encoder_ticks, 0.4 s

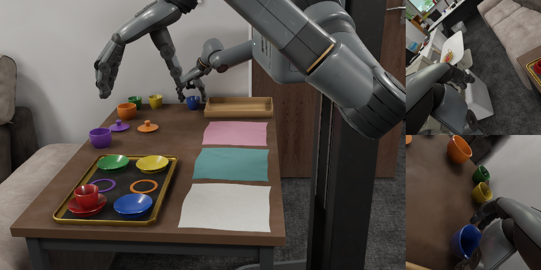R joints -54 47 14 126 15 -47 39, 284 -535 47, -10 -18 -98, 92 -39 -2, 72, tips 17 3 124, 28 91 125, 6 91 125, -13 40 67. L joints -11 66 47 132 78 -97 21, 415 442 389, 0 0 -100, -100 0 0, 96, tips 17 13 122, 29 -106 123, 6 -107 125, -18 -107 121. Torso joints 660. Base. Camera 377 1150 584, -7 -92 -38, -99 9 -4
1432,2582,2205,3482,2219,1510,2486,72,17,3,124,28,91,125,6,91,125,-13,40,67,1918,2803,2577,3547,2934,949,2289,96,17,13,122,29,-106,123,6,-107,125,-18,-107,121,660,0,0,2048

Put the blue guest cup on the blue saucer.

1435,2580,2201,3477,2214,1514,2486,70,17,6,124,27,88,125,6,88,125,-13,40,67,1918,2803,2577,3547,2934,949,2289,96,17,13,122,29,-106,123,6,-107,125,-18,-107,121,660,0,0,2048
